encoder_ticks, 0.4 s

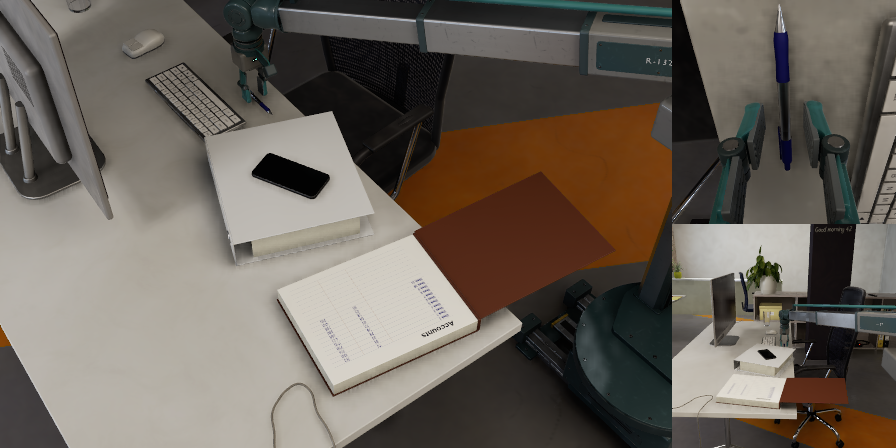R joints 60 81 291 291 0 -81 31, 567 -890 763, 0 0 -100, 100 -1 0, 30. Torso joints 667. Base. Camera 1345 568 2112, -38 -55 -74, -81 59 -3
2729,2968,291,291,2047,1128,2396,30,667,0,0,2048

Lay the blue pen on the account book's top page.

2729,2963,292,292,2047,1134,2396,29,667,0,0,2048
